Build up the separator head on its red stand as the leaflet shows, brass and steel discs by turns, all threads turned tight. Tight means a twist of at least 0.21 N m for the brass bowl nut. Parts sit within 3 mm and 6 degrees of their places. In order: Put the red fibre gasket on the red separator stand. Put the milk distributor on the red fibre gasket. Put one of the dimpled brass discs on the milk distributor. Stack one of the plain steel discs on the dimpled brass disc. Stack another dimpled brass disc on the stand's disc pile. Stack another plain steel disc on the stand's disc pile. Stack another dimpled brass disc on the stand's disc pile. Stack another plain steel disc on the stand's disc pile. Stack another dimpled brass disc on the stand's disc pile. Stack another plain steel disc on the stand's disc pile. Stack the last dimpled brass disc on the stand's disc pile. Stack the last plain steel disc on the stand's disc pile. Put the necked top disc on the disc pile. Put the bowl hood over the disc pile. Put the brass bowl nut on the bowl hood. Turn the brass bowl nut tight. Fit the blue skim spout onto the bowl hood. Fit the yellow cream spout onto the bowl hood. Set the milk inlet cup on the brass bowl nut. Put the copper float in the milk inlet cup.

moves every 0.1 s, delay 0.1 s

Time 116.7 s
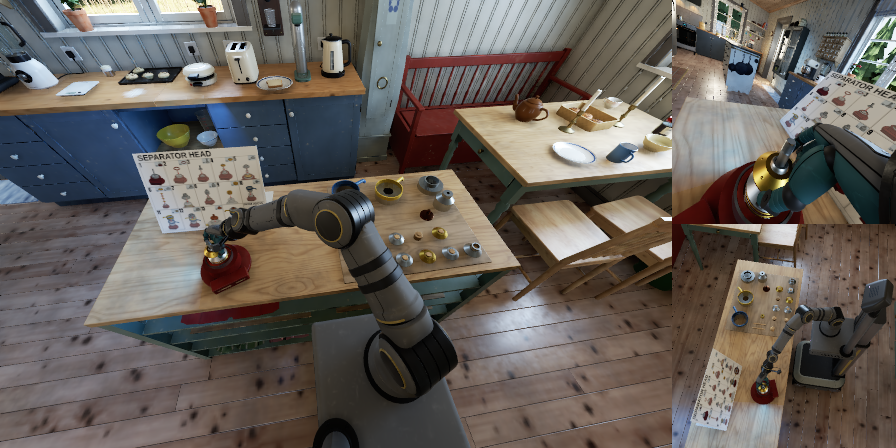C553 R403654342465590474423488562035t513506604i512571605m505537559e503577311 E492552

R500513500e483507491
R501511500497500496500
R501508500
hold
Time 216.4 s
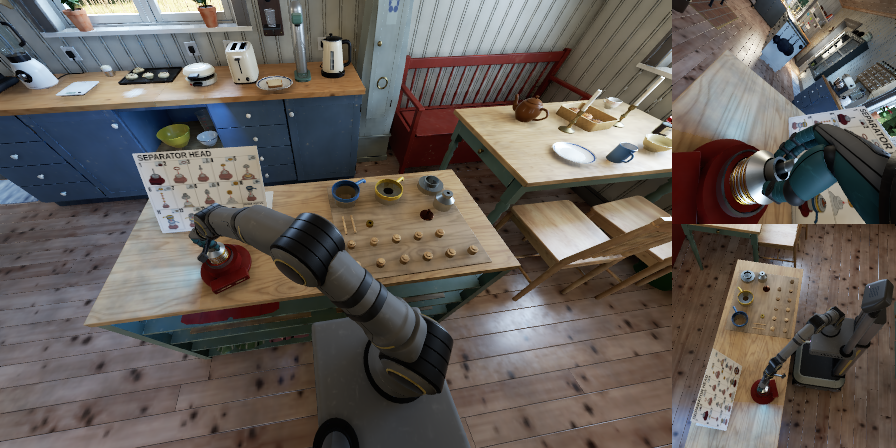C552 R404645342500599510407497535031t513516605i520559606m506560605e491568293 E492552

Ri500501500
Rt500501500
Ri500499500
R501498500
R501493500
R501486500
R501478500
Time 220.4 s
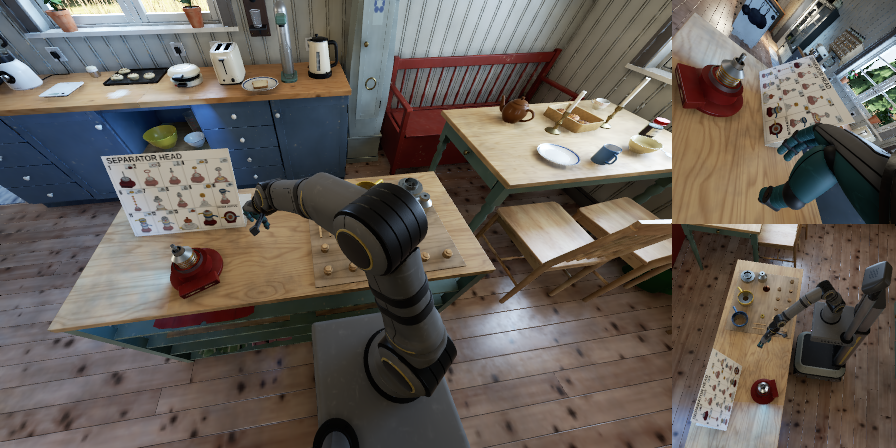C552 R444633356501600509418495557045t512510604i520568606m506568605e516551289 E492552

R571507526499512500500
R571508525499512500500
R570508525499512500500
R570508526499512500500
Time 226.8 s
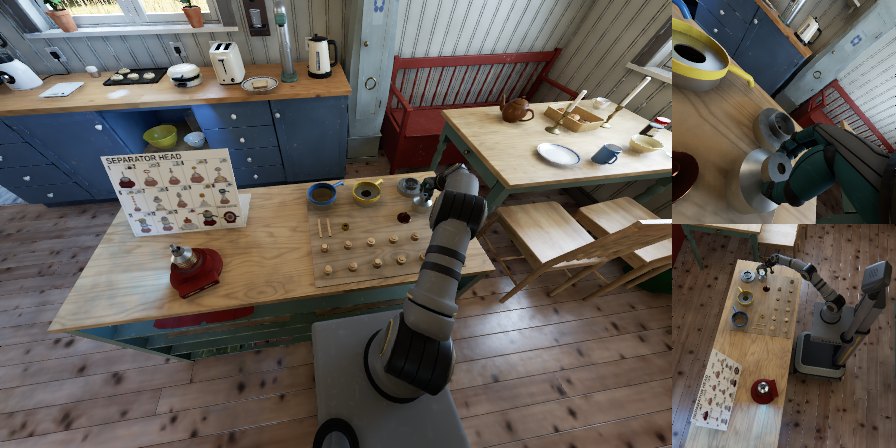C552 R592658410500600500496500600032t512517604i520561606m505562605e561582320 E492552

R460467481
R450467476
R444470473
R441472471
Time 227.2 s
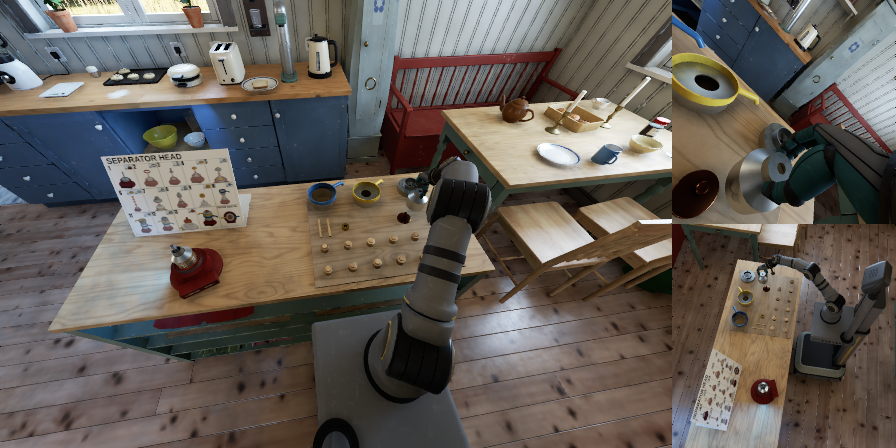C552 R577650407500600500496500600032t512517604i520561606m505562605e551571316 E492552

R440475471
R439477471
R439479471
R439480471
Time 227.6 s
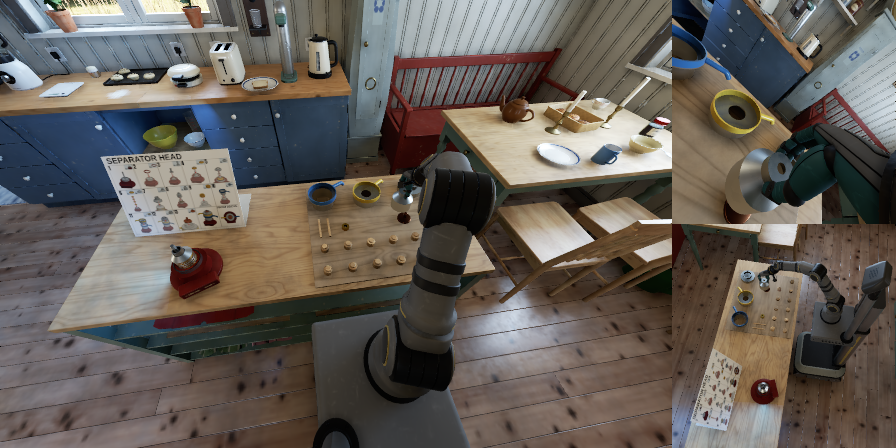C552 R558642398500600500496500600032t512517604i520561606m505562605e540558306 E492552

R439480470
R439481470
R439481470
R438482471
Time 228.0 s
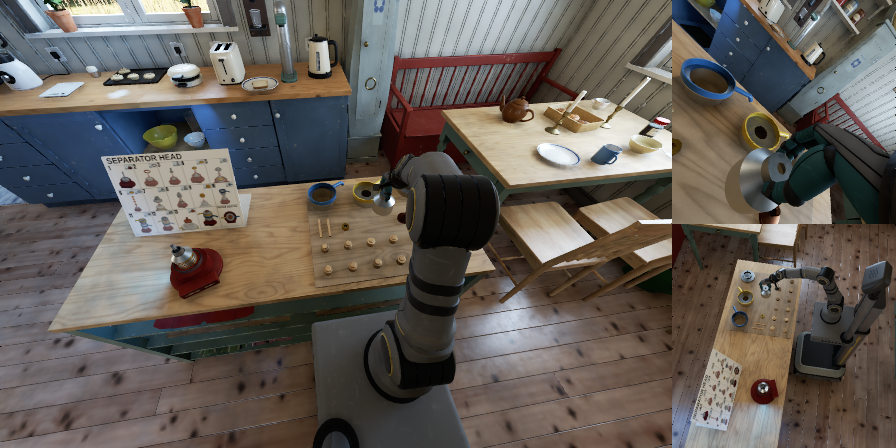C552 R539636388500600500496500600032t512517604i520561606m505562605e532551294 E492552

R438483471
R438483471
R438484471
R438484471
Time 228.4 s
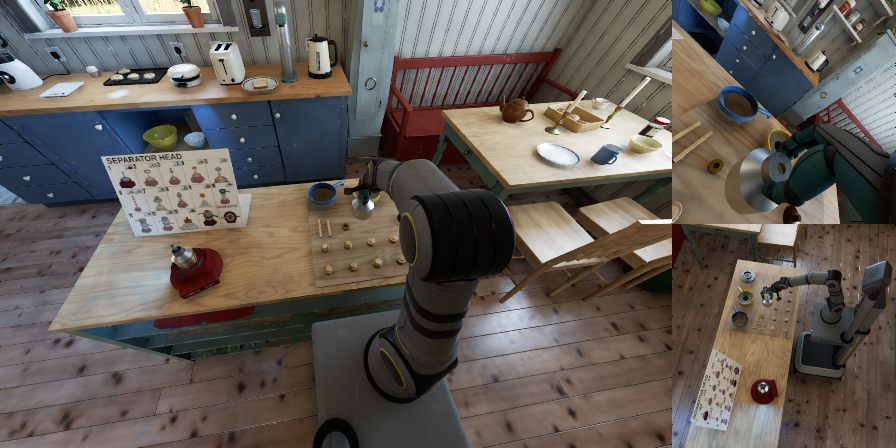C552 R521631380500600500496500600032t512517604i520561606m505562605e528547283 E492552

R438485471500500500500
R439485470
R439485470
R439485470
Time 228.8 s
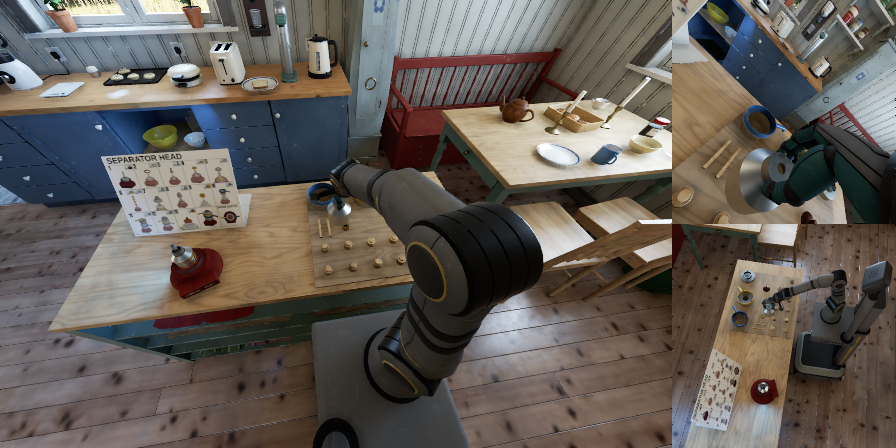C552 R499625369500600500495500600032t513517604i520561606m505562605e529546277 E492552

R439486471
R439486471
R445488474
R453490478
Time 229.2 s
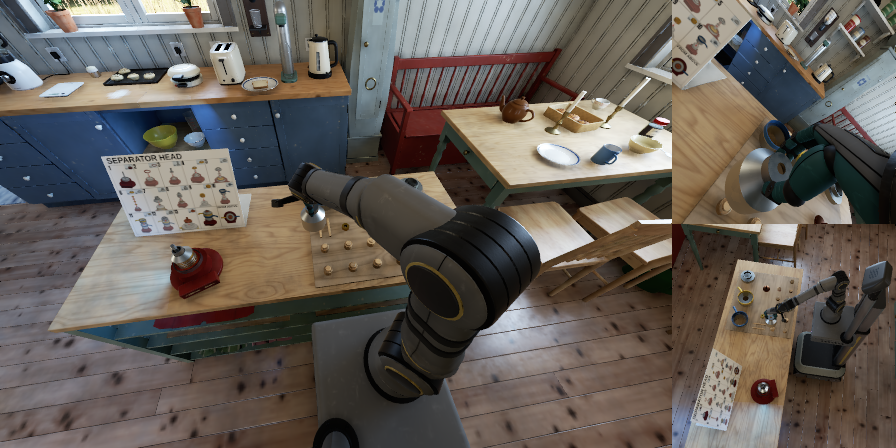C552 R479621359500600500496500600032t513517604i520561606m505562605e527546275 E492552

R470493485
R484496492
hold
hold
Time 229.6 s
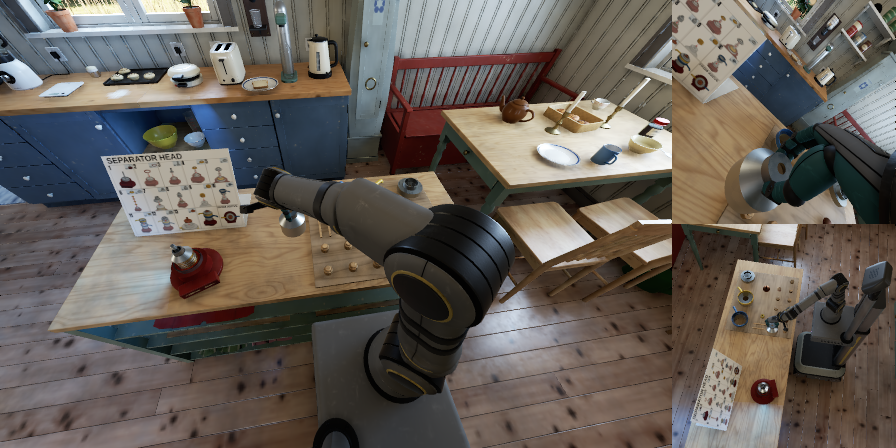C552 R467619353500600500496500600032t513517604i520561606m505562605e524547275 E492552

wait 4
R502499501
hold
hold
hold
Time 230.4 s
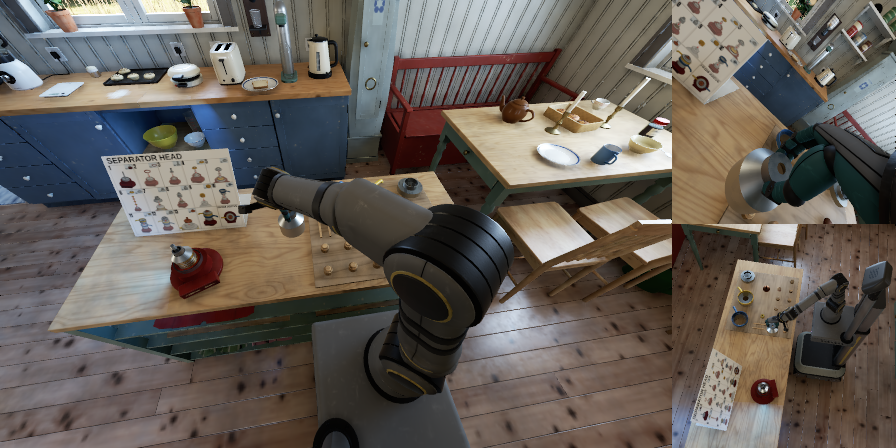C552 R466618353500600500495500600032t512517604i520561606m505562605e524547275 E492552

hold
B500502500
B500510500
B500521500
B500532500
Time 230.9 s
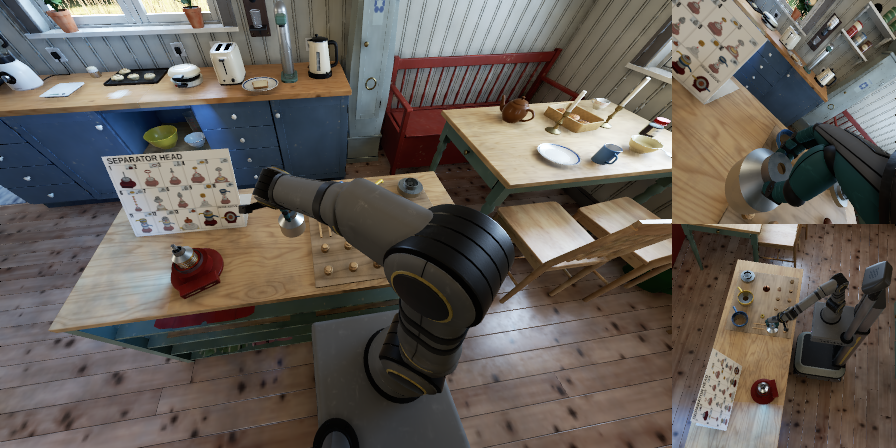C552 R466618353500600500495500600032t512517604i520561606m505562605e523547275 E492552

R498500500 B500542500
B500552500
B500560500
B500566500
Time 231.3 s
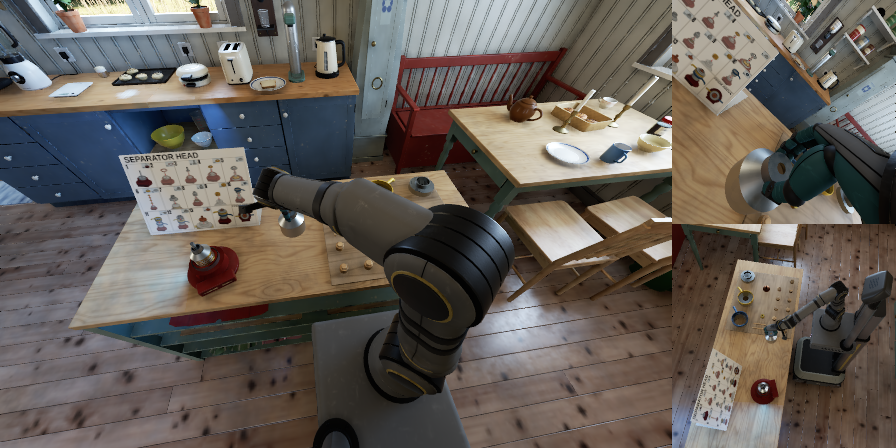C552 R468616353500600500496500600032t512517604i520561606m505562605e522544274 E492552

B500570500
B500573501
B500574501
B500572500
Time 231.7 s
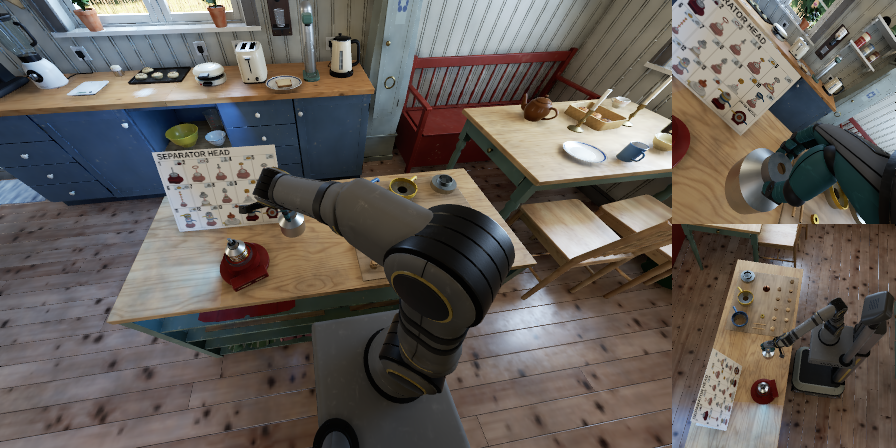C553 R464621353500600500496500600032t512517604i520561606m505562605e521549275 E492552

B500568500
R502499501 B500563500
B501557500
B501548500
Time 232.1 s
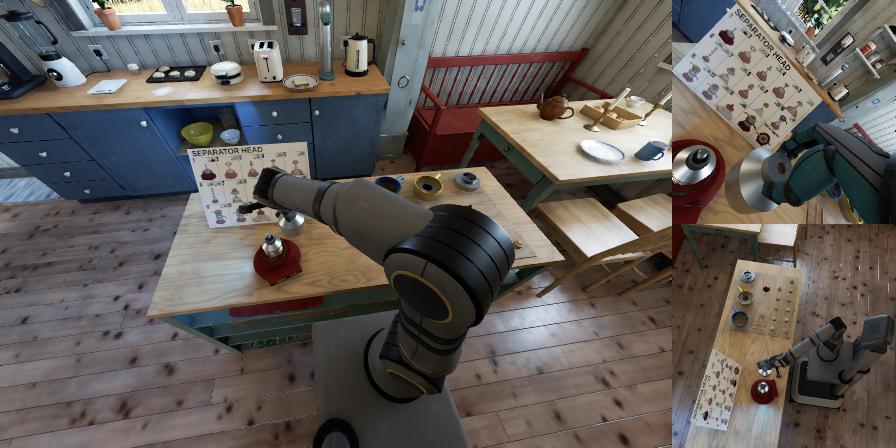C552 R464618351500600500496500600032t512517604i520561606m505562605e521547273 E492552

B500538500
B500527500
B500516500
hold
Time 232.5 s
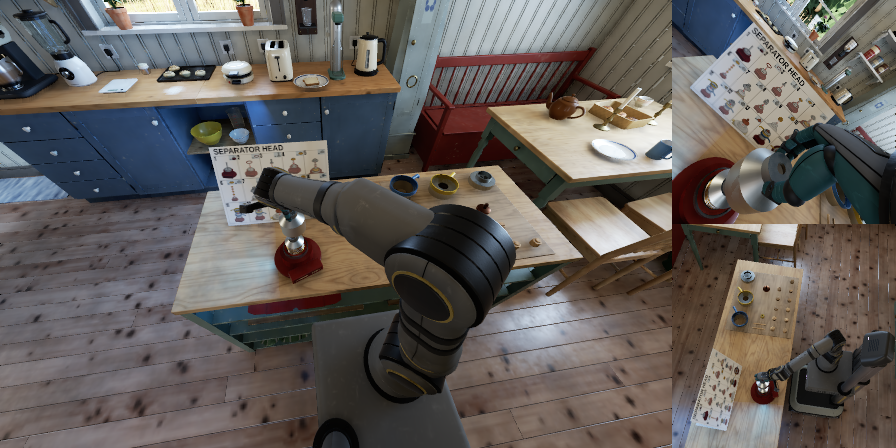C552 R468619354500600500496500600032t512517604i520561606m505562605e526547276 E492552

hold
hold
hold
hold
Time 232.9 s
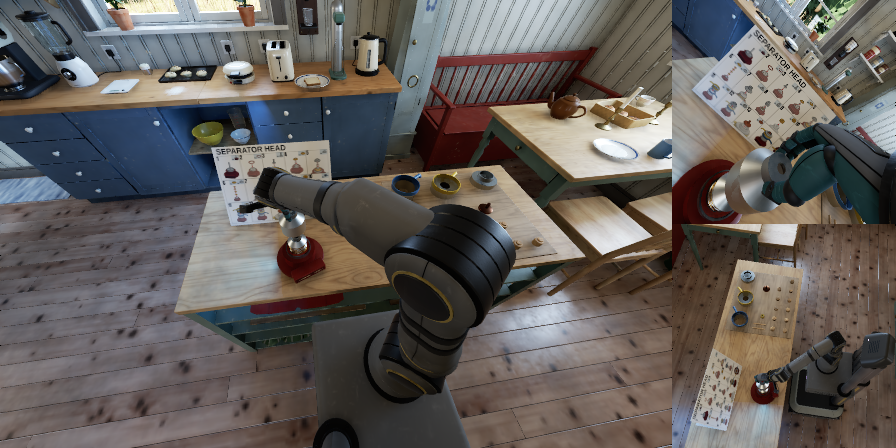C552 R468623354500600500496500600032t512517604i520561606m505562605e525551276 E492552

hold
hold
R501507501
R502516501
R502527501
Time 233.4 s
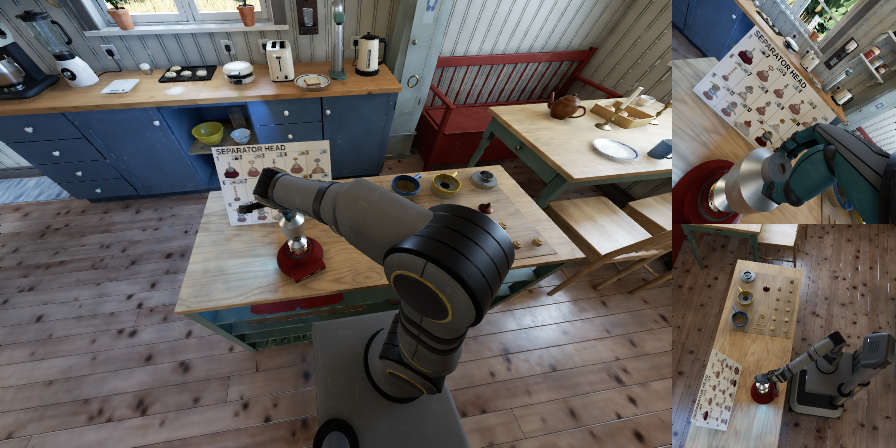C552 R468623354500600500496500600032t512517604i520561606m505562605e525551276 E492552

R502534501
R501536500
R501534500
R501523500
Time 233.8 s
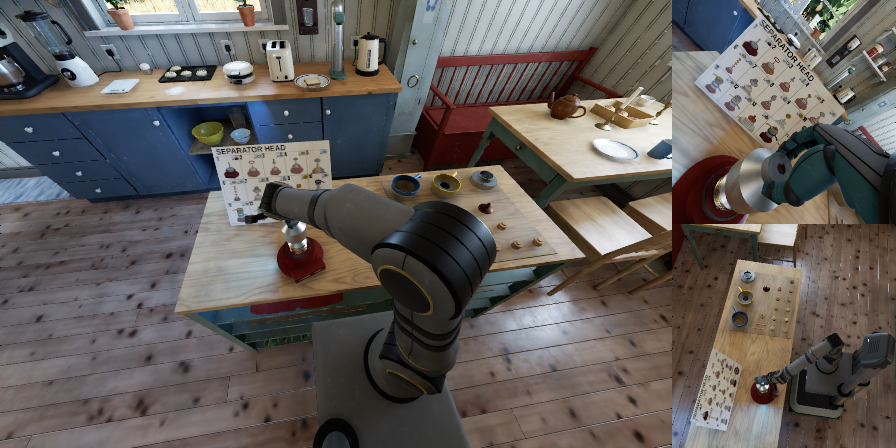C552 R468633354500600500496500600032t512517604i520561606m505562605e522552278 E492552

R501513500
hold
hold
hold
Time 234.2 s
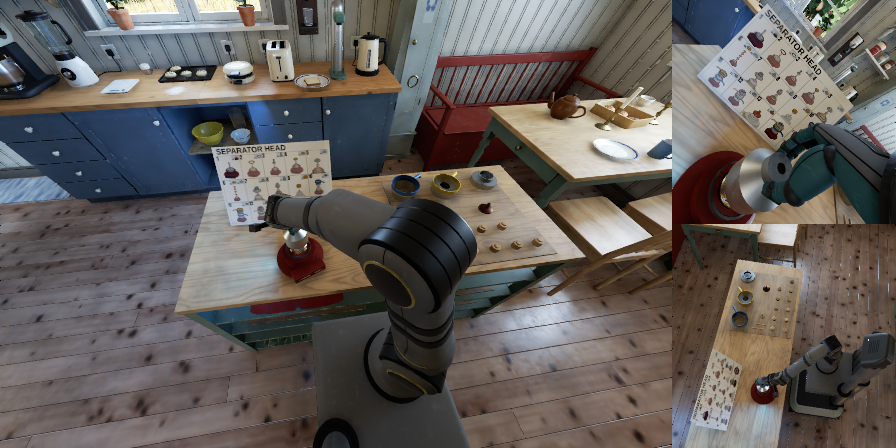C552 R468639354500600500496500600032t512517604i520561606m505562605e519553279 E492552

hold
R500504501
R500508501
R500511501
R501509500
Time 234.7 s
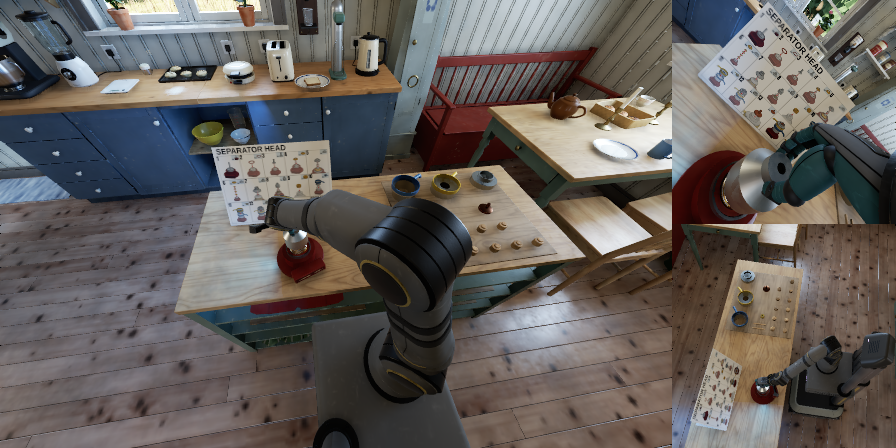C552 R468641354500600500496500600032t512517604i520561606m505562605e519553280 E492552

R501508500
R501509500
R501514501
R501518501
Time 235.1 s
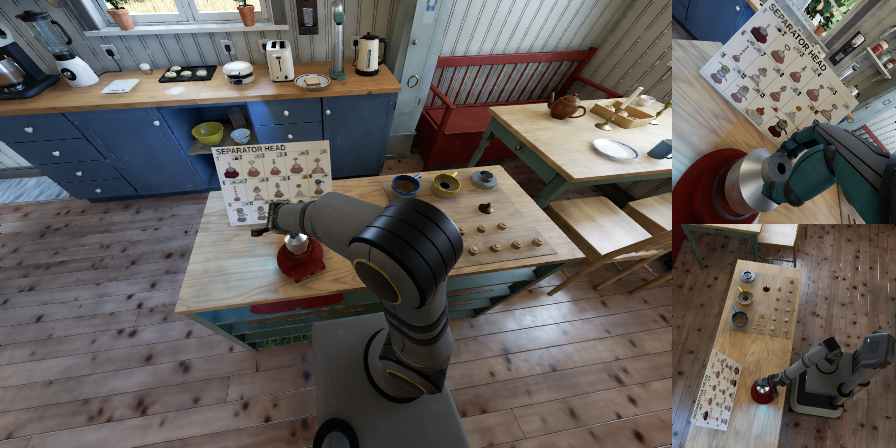C552 R468644354500600500496500600032t512517604i520561606m505562605e517554281 E492552

R501516501
R501512500
hold
hold
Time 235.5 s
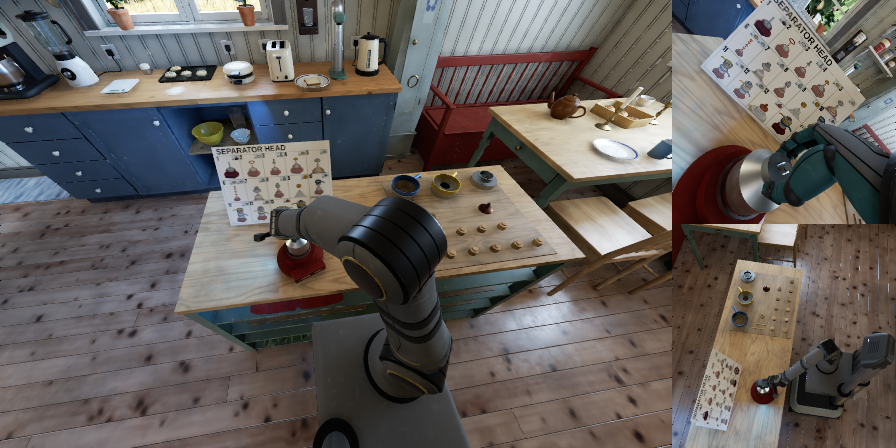C552 R468649354500600500496500600032t512517604i520561606m505562605e514555282 E492552

hold
hold
Rt501512498i499493499m500494499
Rt500504500i500498500m500498500
Rt500499500i500501500m500501500
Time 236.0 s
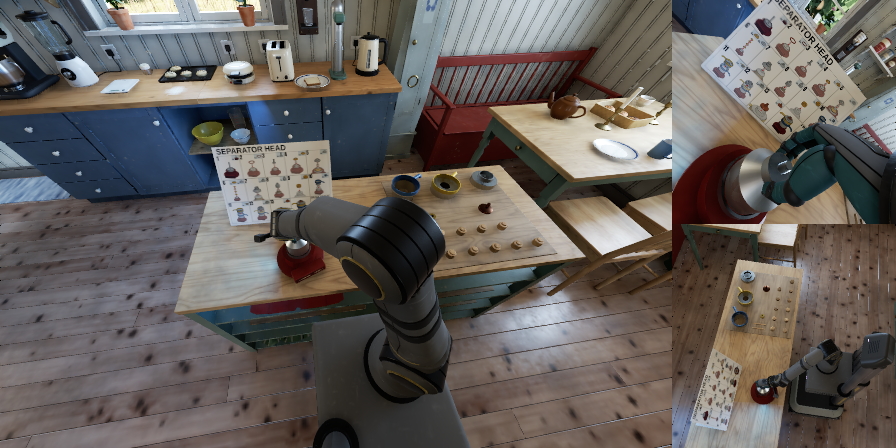C552 R468650354500600500496500600032t512517604i520561606m505562605e514555282 E492552

Rt500499500i500501500m500501500
Rt500499500i500502500m500502500
Rt500498500i500502500m500503500
Rt500496500i500505500m500505500
Rm500503500
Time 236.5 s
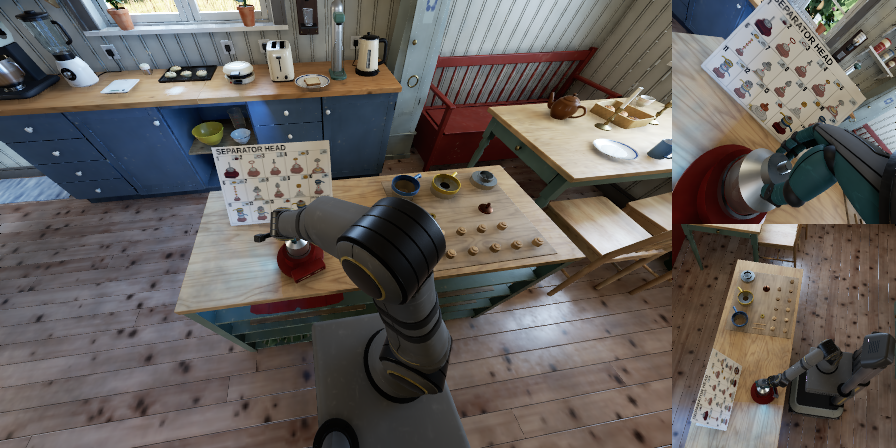C552 R468650354500600500496500600038t512514605i520564606m505565606e514555282 E492552

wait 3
Rt501500500
hold
R501493501
R503488501
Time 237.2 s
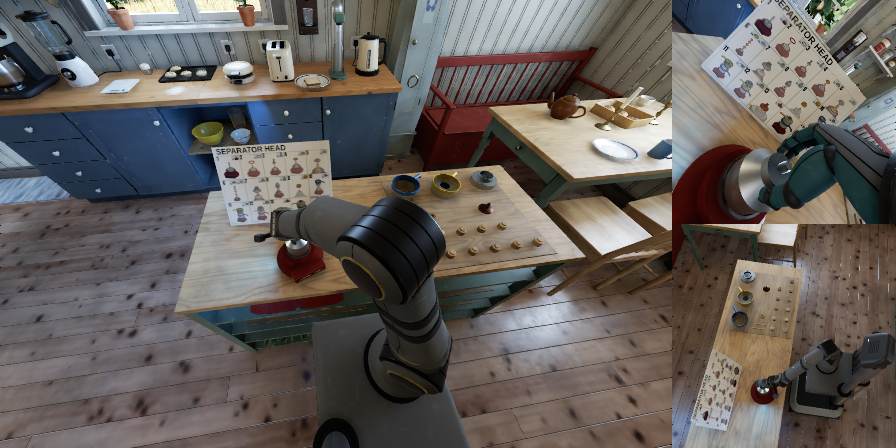C552 R468650354500600500496500600044t513511605i520568606m505567606e514555282 E492552

R511486504500502500500
R523490507500504500500
R539497513500508500500
R553503517500511500500
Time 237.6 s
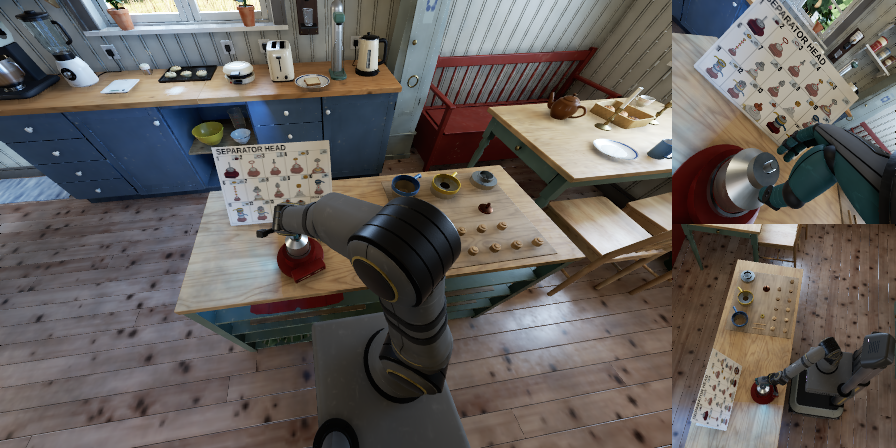C552 R472646355500600500498500600044t513511605i520568606m505567606e517554281 E492552

R563508520500513500500
R567510521500513500500
R569511522500514500500
R570512522500514500500
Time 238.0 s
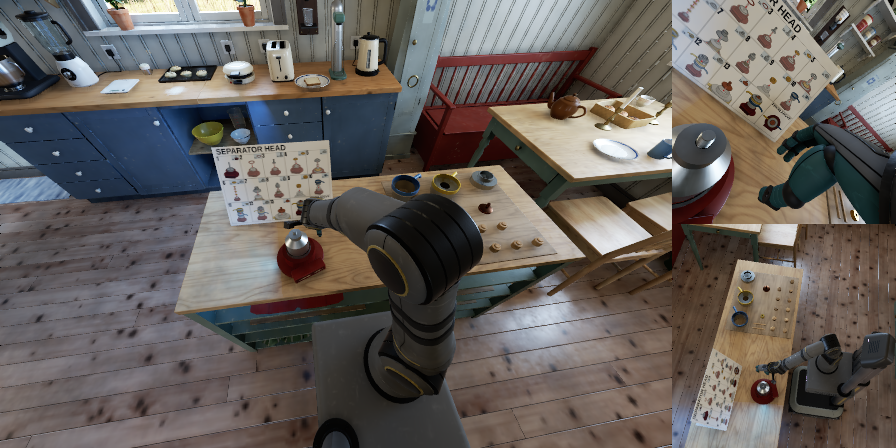C552 R491648361500600500512500599044t513511605i520568606m505567606e521553281 E492552

R570513522500514500500
R570514521500514500500
R569514521500514500500
R569515521500514500500
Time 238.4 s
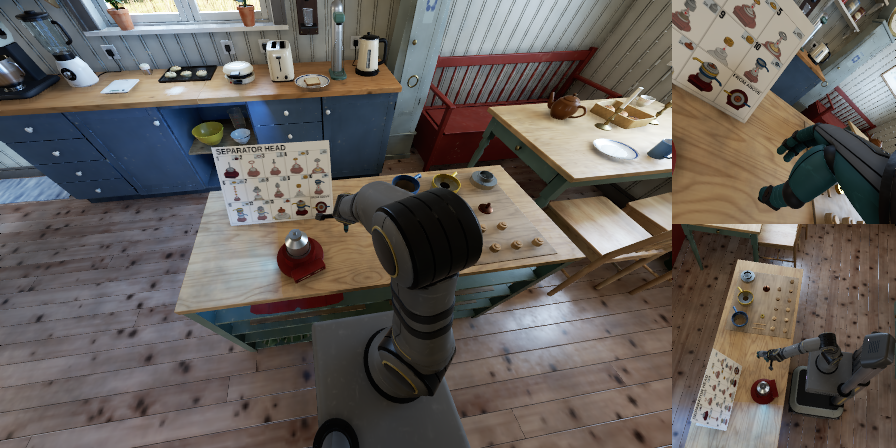C552 R513653368500600500528500596044t513511605i520568606m505567606e522553285 E492552

R569515522500514500500
R569515522500514500500
R570515522500514499500
R569515522500514499500
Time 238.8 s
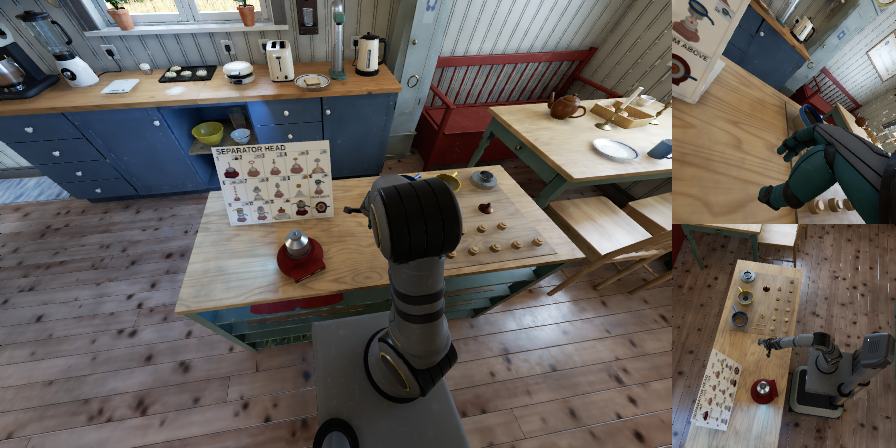C552 R536658375499600500542501591044t513511605i520568606m505567606e522556293 E492552

R569515522500514499500
R569515522500514500500
R569516522501513500500
R569516521501513500500
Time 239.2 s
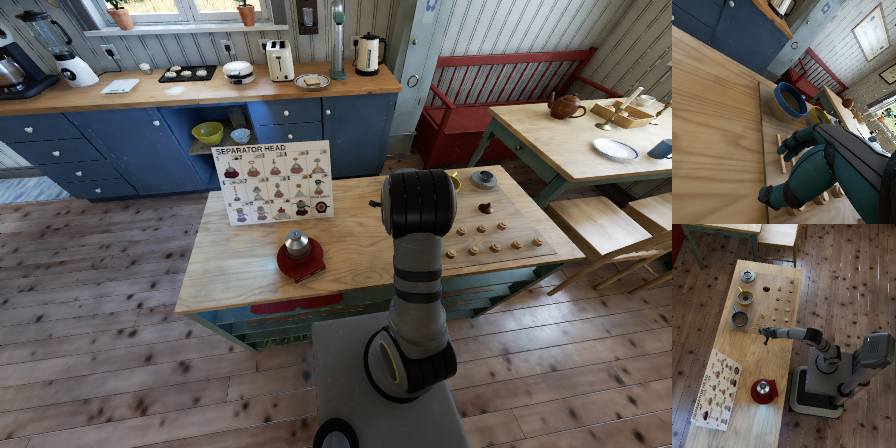C552 R558663382500600499556501583044t513511605i520568606m505567606e527561303 E492552

R569516521501513500500
R569516521500514500500
R569517521500514500500
R567516521500514500500
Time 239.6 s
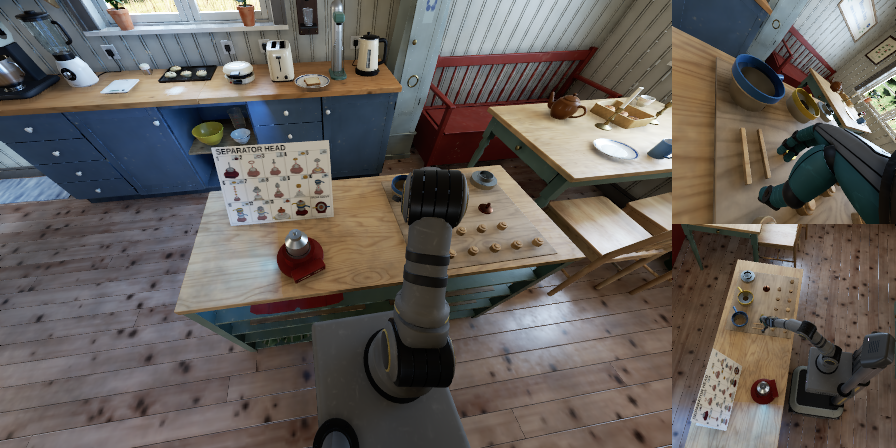C552 R580668388500600499568501574044t513511605i520568606m505567606e538568313 E492552

R561515519501512499500
R551512516501510499500
R534508511501507499500
hold
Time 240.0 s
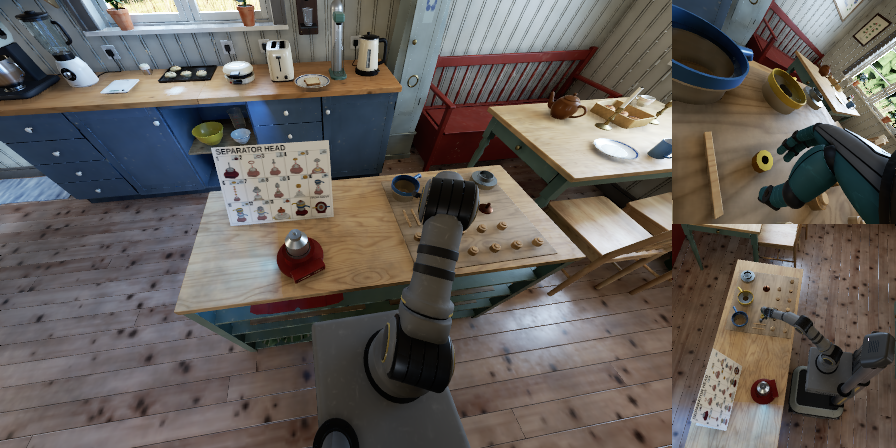C552 R599673394500600499577501564044t513511605i520568606m505567606e550578320 E492552

hold
hold
R500500500500500500500
hold
hold
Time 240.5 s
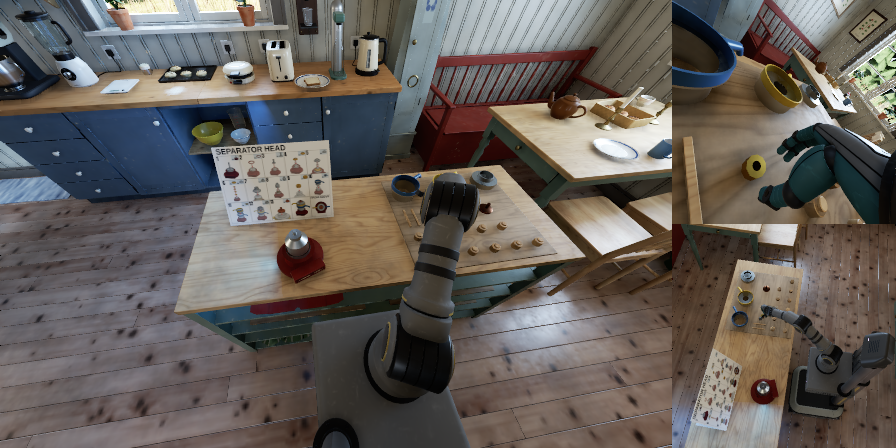C552 R602674395500600500578500562044t513511605i520568606m505567606e552581321 E492552

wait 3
R499500500
hold
hold
R499499500
hold
hold
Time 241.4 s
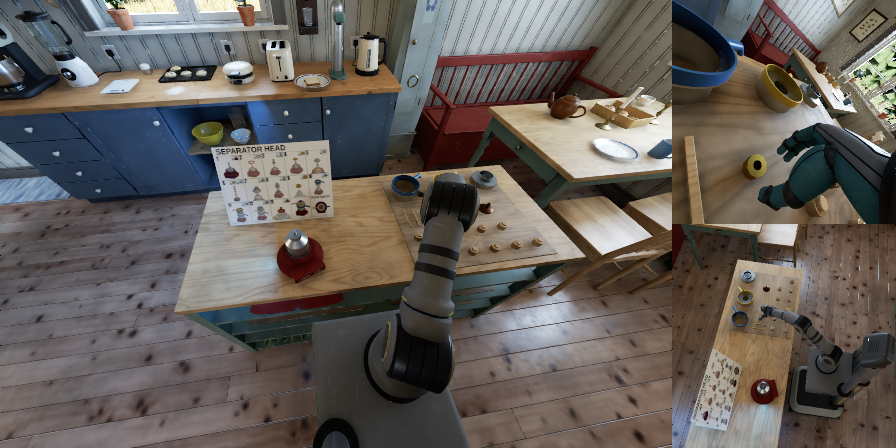C552 R602674395500600500578500562044t513511605i520568606m505567606e552581321 E492552

hold
R496507505t500501500m500499500
R492513510t500506499i500498499m500497499
R491520511t500502500
R493521509t500503500
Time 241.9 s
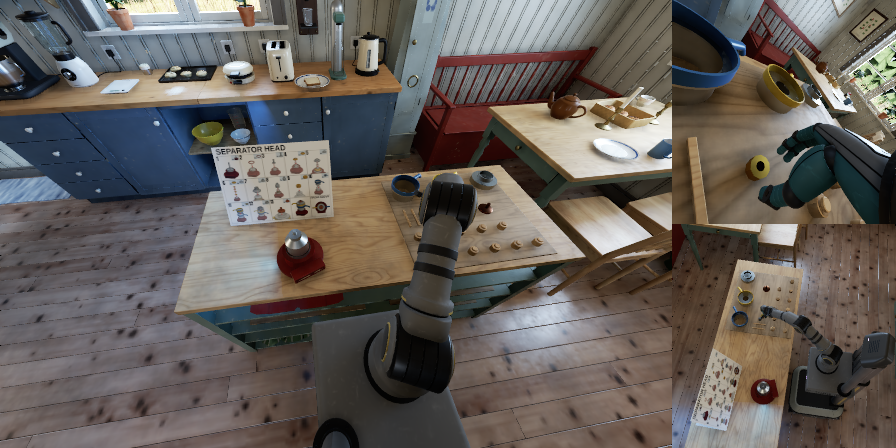C552 R601674396500600500578500562043t513511605i520568606m505567606e551583322 E492552

R496516505t500509499i500496500m500495499
Rt500502500i500499500m500499500
Rt500498500i500499500
Rm500502501
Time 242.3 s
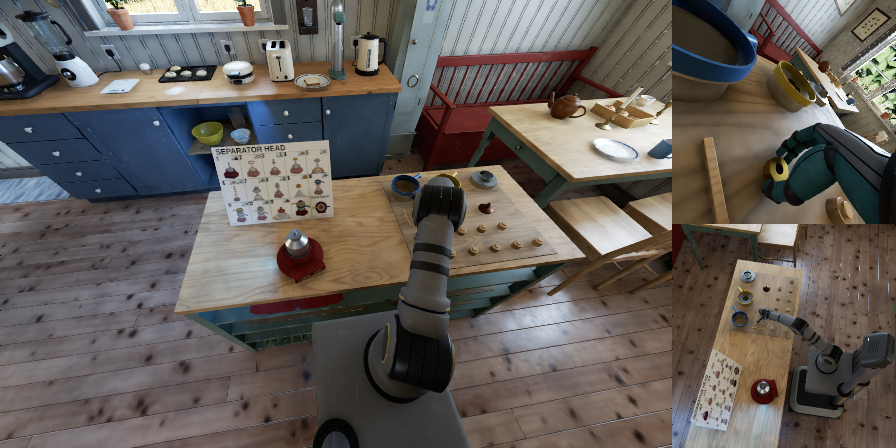C552 R599681398500600500578500562032t513519604i520564605m505562604e550587325 E492552

hold
hold
Rt500505500i500496500m500495500
hold
Ri500496500m500495500
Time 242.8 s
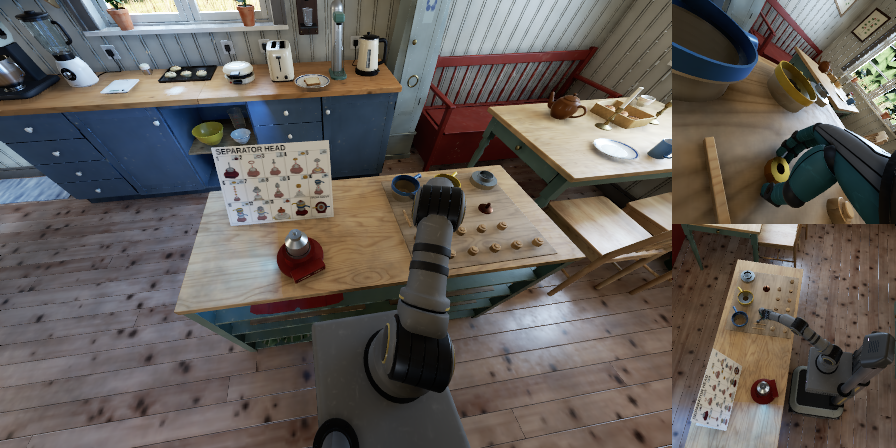C552 R599681399500600500578500562035t513515604i520563605m505563605e550587325 E492552

Rt500504500i500496500m500495500
Ri500496500m500495500
Rt500499500i500496500m500501500
Ri500496500m500501500
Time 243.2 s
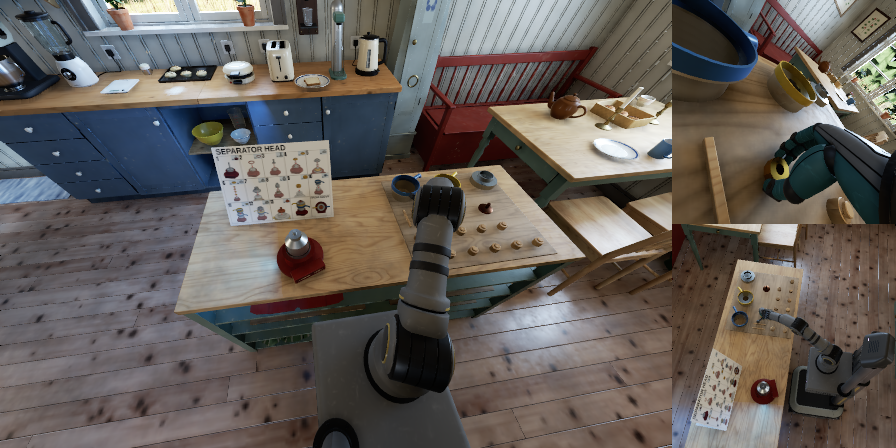C552 R599681399500600500578500562026t513520605i520558605m505558606e550587325 E492552

Rt500504499i500499500m500497499
Rt501513497i500497499m500493498
Rt501517496i499496498m500492497
Rt501515497i499495499
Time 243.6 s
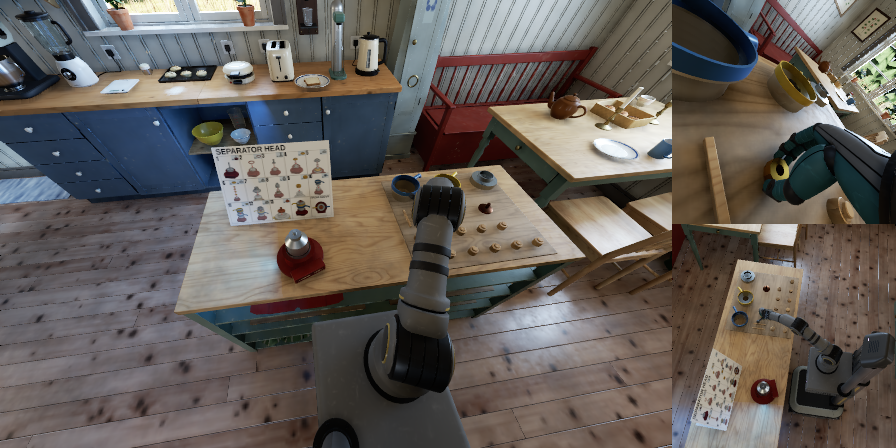C552 R599681399500600500578500562024t513520604i520556605m505557605e550587325 E492552

Ri499494499m500492498
hold
Rm500492497
hold
Rt501515496
R500499500t501516495i499493498m499491497
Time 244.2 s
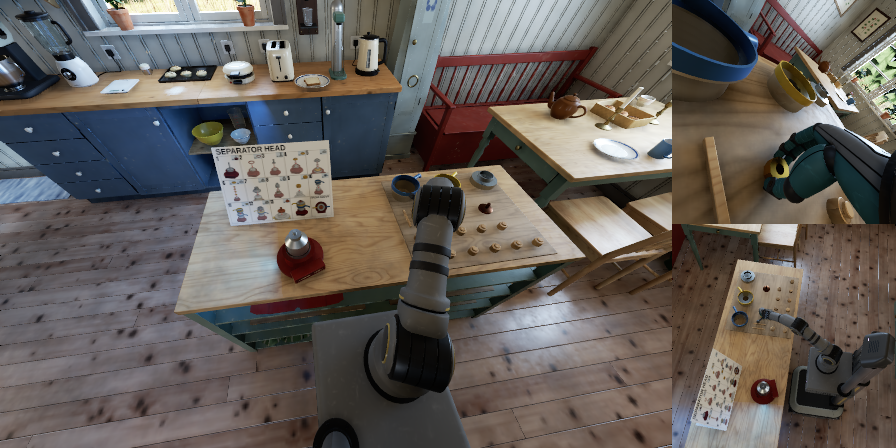C552 R599681399500600500578500562023t513521604i520556605m506557605e550587325 E492552

R497494499500499500500
R493488497500497500500
R480482493500494500500
R467477489500490500500t501517495
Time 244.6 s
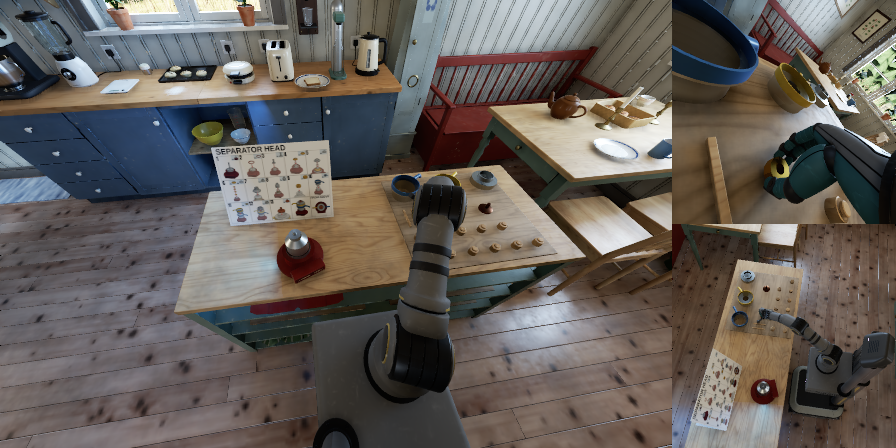C552 R597679398500600500577500563022t513522604i520556605m505557605e550586324 E492552

R452475484500486500500i499492498
R443474480500484500500t501519494i498491497m500490496
R437474478500482500500
R435475477500482500500
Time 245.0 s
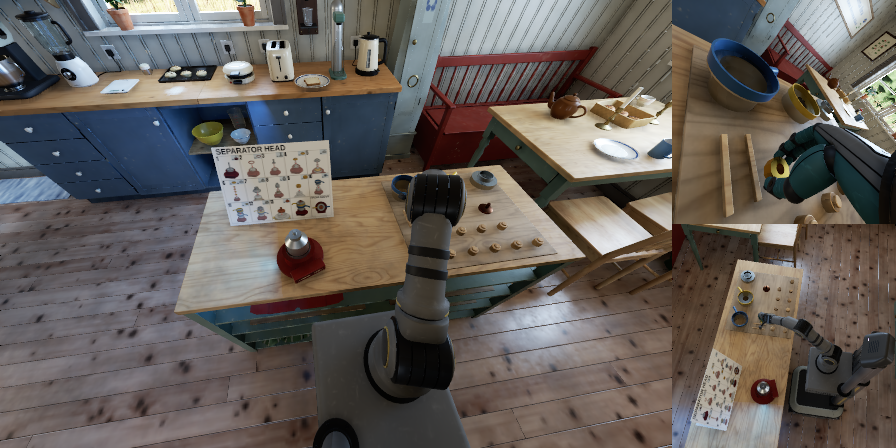C552 R583671393500600500567500574022t513522604i520556605m505556605e543575319 E492552

R433476477499481500500
R433477477499482501500
R433478477499482501500
R433478476499482501500
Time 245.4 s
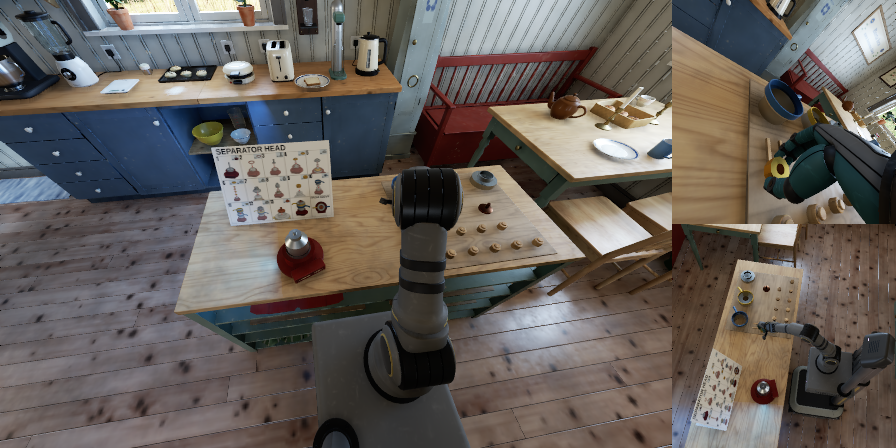C552 R562663386500600500551499586022t513522604i520556605m505556605e533564309 E492552

R432479476500481500500e489479463
R432479476500481500500e493481463
R432480477500481500500
R433480477499482500500
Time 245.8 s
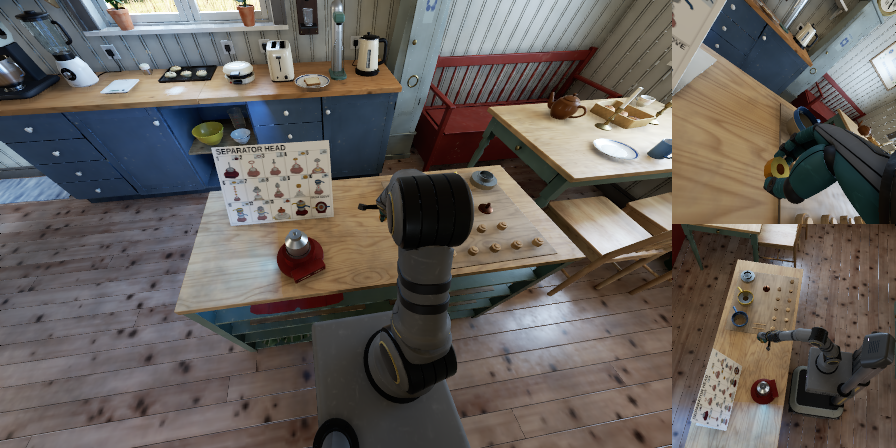C552 R540657379500600501532499595022t513522604i520556605m505556605e528557297 E492552

R432481477499482500500
R433481476499482500500
R432482476499481501500
R433482476500481501500
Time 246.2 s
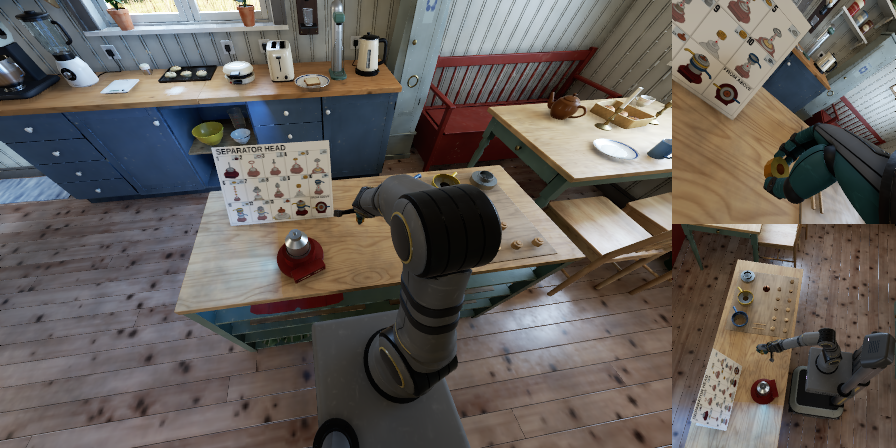C552 R518650371501600500512500599022t513522604i520556605m505556605e528553287 E492552

R433483476500481501500
R433483476500482500500
R432484477499482500500
R432485477499482500500t500519494
